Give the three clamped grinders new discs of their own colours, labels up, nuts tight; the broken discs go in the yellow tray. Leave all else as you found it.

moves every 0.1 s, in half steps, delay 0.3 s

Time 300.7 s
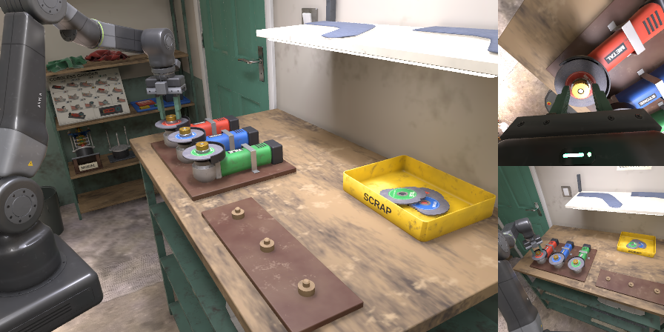C525 R433591547500600500598500482041e385498475

R500498497500388500500
R500498497500384500500
R500498497500384500500
R499498499500382500500
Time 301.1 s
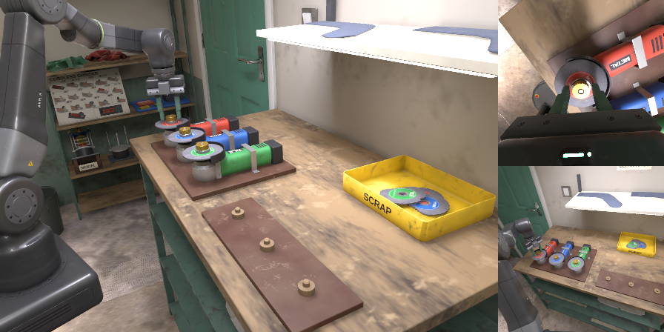C525 R433591547500600500597500525041e385498475

R499498499500382500500
R499498499500384500500
R500498497500384500500
R500498497500384500500
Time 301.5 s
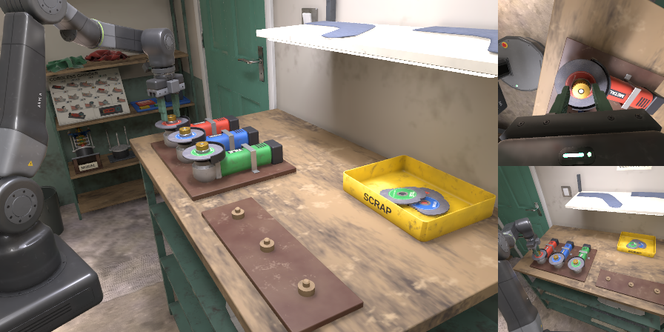C525 R432591547500600500544500590041e385498475

R500500497500384500500
R500500497500384500500
R500498497500382500500
R499498499500382500500
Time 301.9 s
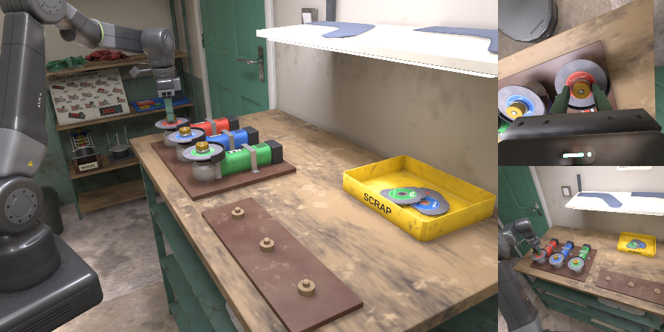C525 R433591547500600500461500592041e385498475

R500498500500384500500
R500498500500384500500
R500498497500384500500
R498498496500384500500
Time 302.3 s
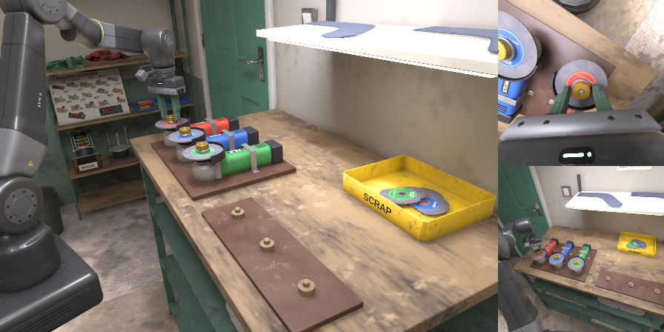C525 R432591547500600500405500531041e385498475

R500498497500384500500
R499498499500382500500
R500500497500382500500
R500498497500392500460
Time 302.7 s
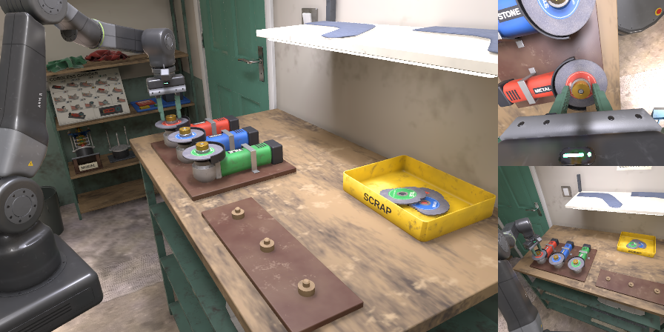C525 R433591547500600500414500449041e385499475

R500498497501432499500
R499498499501474499500
hold
R499498499500508500500
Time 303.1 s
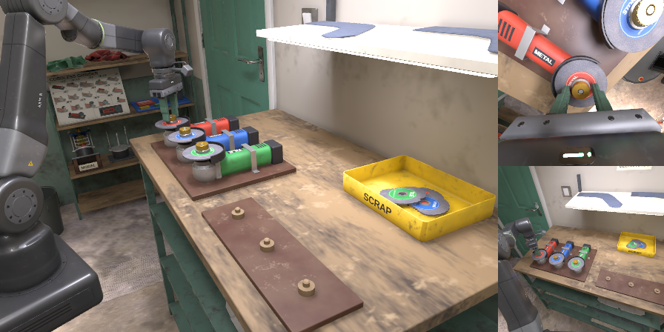C525 R433591547500600499477499403041e385498475

R499498499500544500500
R499498499500584500500
R499498499500604500500
R499498499500608500500
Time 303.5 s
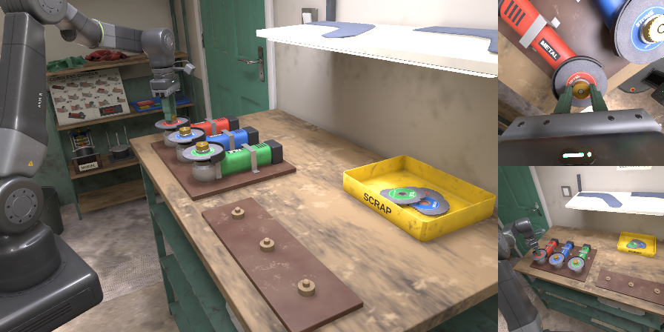C525 R433591547500600500476500403031e385498475

R499498499500608500500
R499498499500608500500
R499498499500608500500
R499498499500606500500
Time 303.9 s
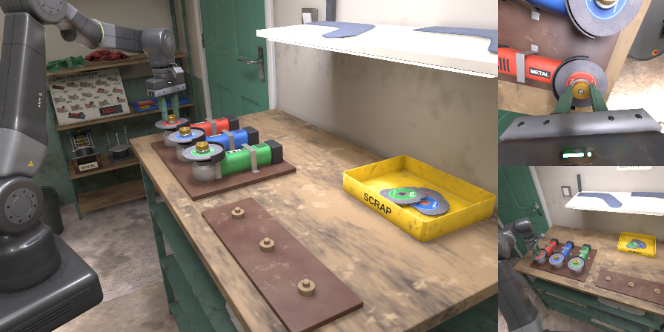C525 R433591547500600500416500445031e385499475

R500498497500606500500
R500498497500608500500
R500498497500608500500
R499498499500608500500
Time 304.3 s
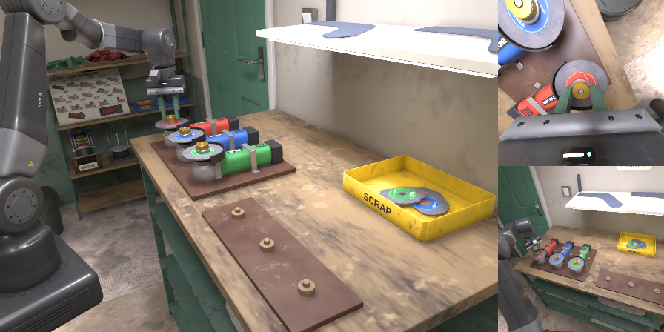C525 R433591547500600500402500520031e385499475

R500498497500608500500
R500498497500608500500
R500498497500608500500
R500498497500608500500
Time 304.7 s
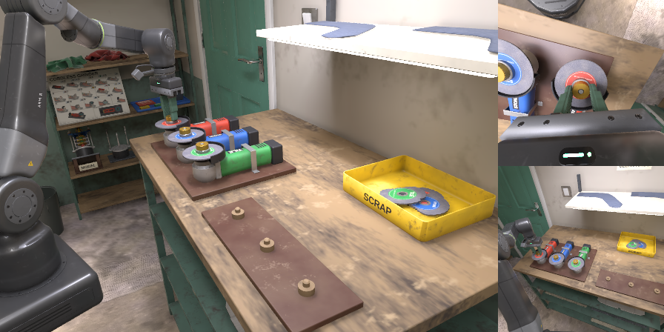C525 R432591547500600500446500584031e385498475

R500498497500608500500
R500498497500600500500
R500498497500564500500
hold
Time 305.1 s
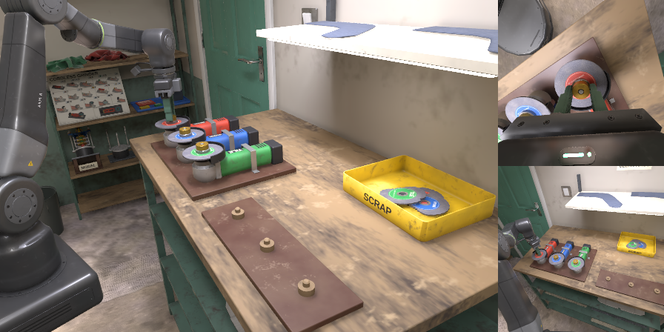C525 R432591547500600500522500598031e385498475

R500498497500504500500
hold
R500498497500508500500
R500498497500540500500
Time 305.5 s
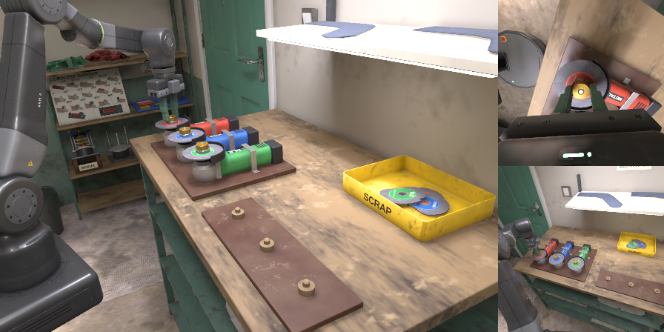C525 R432591548500600500556500583031e385498475

R500498497500574500500
R500498497500588500500
R500498497500586500500
R500498497500578500500
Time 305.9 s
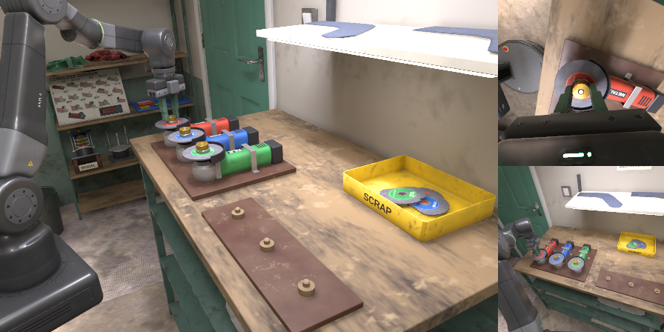C525 R433591547500600500577500564032e385498475

R500498497500570500500
R499498499500562500500
R499500499500552500500
R500500497500532500500
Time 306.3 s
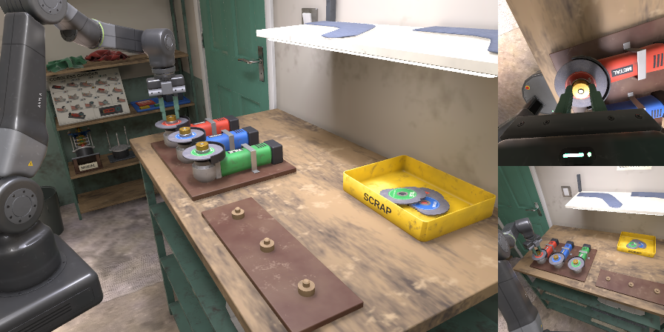C525 R433591547500600500599500513031e385498475

hold
hold
R500498497500502500517
hold
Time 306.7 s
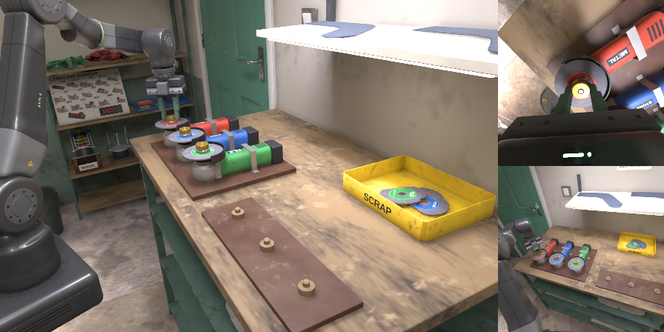C525 R433591547500600500599500490031e385498475

hold
hold
hold
R499498499
R499496499
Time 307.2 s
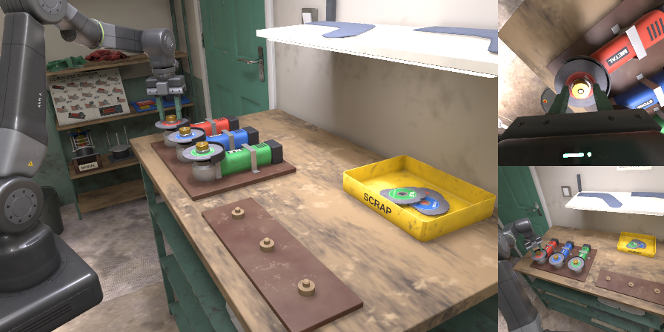C525 R433591547500600500599500489048e385498475

R499480499
R497462497500494500540
R490444493500466500540
R483436489500434500540
R477442487500412500540
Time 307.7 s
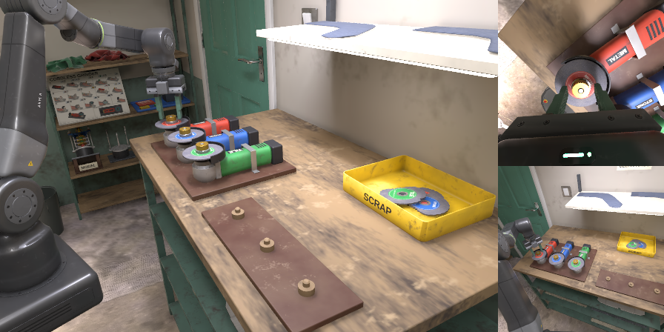C525 R433588547500600500599500489048e384498474

R475458485500402500500
R474470487500398500500
R473472485500396500500
R473472485500396500500
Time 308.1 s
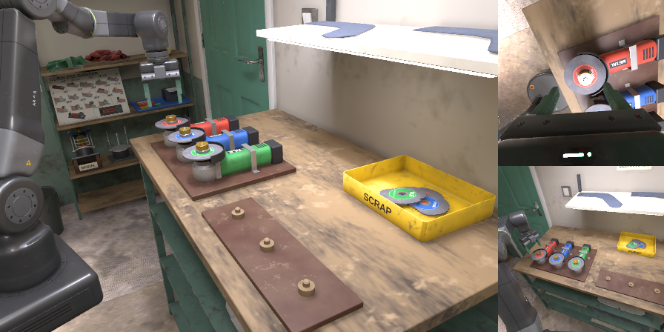C525 R429576546500600500592500539090e381495469

R474472484500396500500
R474474484500396500500
R473474485500396500500
R473474485499396501500
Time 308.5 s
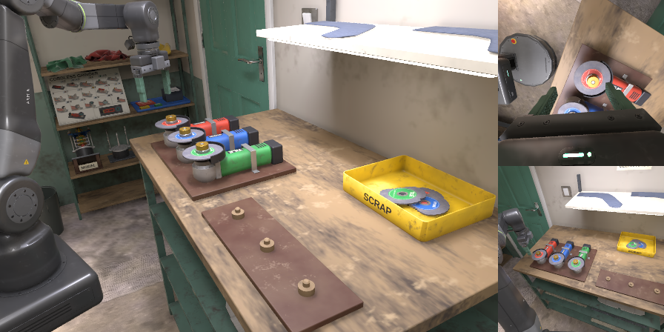C525 R423571543500600500540500592090e378492464

R473474485499400501500
R478478488500414500500
R483482489500432500500
R490490493500462500500
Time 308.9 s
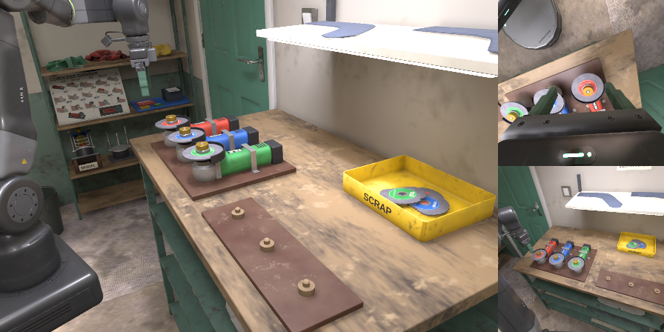C525 R418565540500600500465500594090e375490459

R497496497500486500500
hold
hold
hold
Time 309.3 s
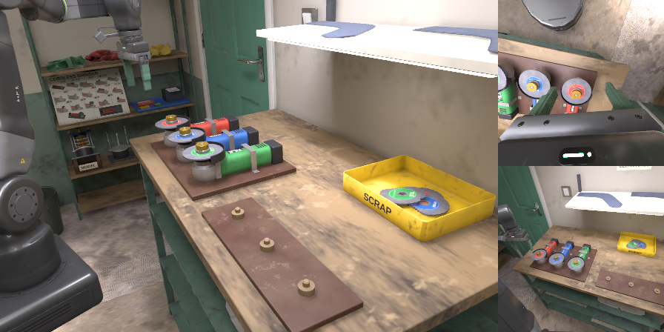C525 R414562539500600500431500572090e374489457

hold
hold
hold
hold
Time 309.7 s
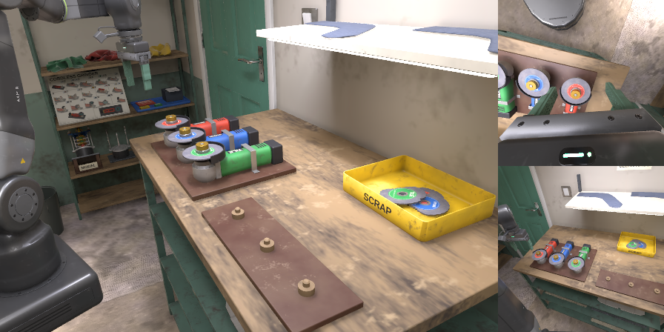C525 R415562539500600500431500572090e374489457

hold
hold
hold
hold
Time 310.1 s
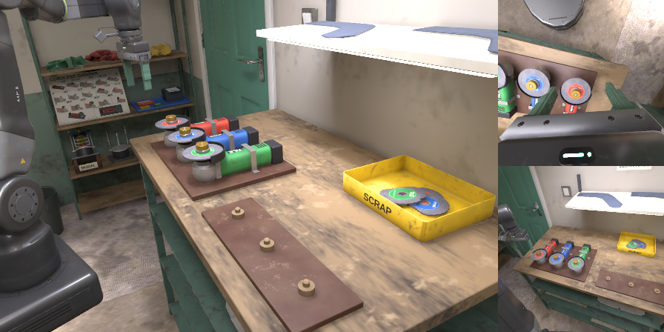C525 R415562539500600500431500572090e374489457

done
